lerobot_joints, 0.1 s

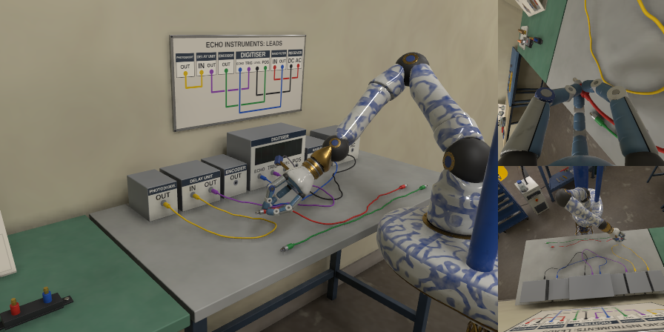R joints 33 54 64 133 -12 -11 123, 429 310 957, 24 77 -59, -16 -57 -81, 5, tips 0 -7 144, 12 3 146, -12 3 146. Torso joints 568. Base. Camera -330 1025 1435, 72 -61 -33, -64 -77 2
{"j1.pos": 33.4, "j2.pos": 53.7, "j3.pos": 63.6, "j4.pos": 132.9, "j5.pos": -11.5, "j6.pos": -10.9, "j7.pos": 123.2, "grip.pos": 3, "thumb_x.pos": 0.0, "thumb_y.pos": -6.9, "thumb_z.pos": 144.2, "index_x.pos": 11.6, "index_y.pos": 3.3, "index_z.pos": 145.9, "middle_x.pos": -12.0, "middle_y.pos": 3.0, "middle_z.pos": 145.7, "t1.pos": 568.1, "forward.pos": 0.0, "left.pos": 0.0, "turn_left.pos": 0.0}

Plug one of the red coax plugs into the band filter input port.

{"j1.pos": 42.0, "j2.pos": 50.9, "j3.pos": 66.3, "j4.pos": 135.7, "j5.pos": -9.8, "j6.pos": -11.7, "j7.pos": 124.1, "grip.pos": 0, "thumb_x.pos": 0.0, "thumb_y.pos": 1.9, "thumb_z.pos": 139.2, "index_x.pos": -9.4, "index_y.pos": -4.7, "index_z.pos": 132.9, "middle_x.pos": 9.0, "middle_y.pos": -4.0, "middle_z.pos": 132.7, "t1.pos": 567.9, "forward.pos": -0.1, "left.pos": 0.0, "turn_left.pos": 0.0}
